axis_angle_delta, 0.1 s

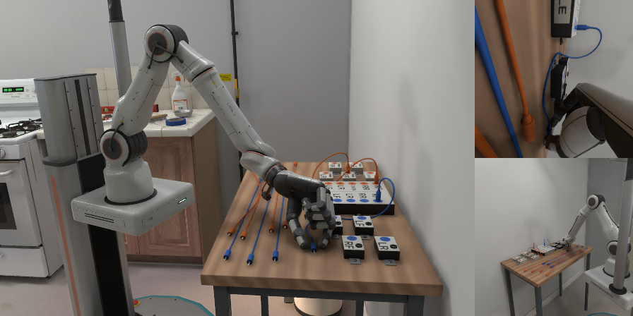R 711 -57 875, 35 -76 -55, 91 40 3, 6, tips 19 46 177, 22 86 178, 9 61 105, -14 57 94, -31 56 85. Base. Camera 1008 -889 1347, -49 83 -28, 87 50 -6

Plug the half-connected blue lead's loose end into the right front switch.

position: 0.0 -0.1 -0.3; rotation: 0.50 0.86 0.07 0.3; gripper: 0.0; thumb: 0.2 0.6 0.0; index: 0.1 -0.5 0.0; middle: 0.0 0.0 -0.1; ring: 0.0 0.0 0.0; little: 0.1 0.0 0.0
base: 0.0 0.0 0.0
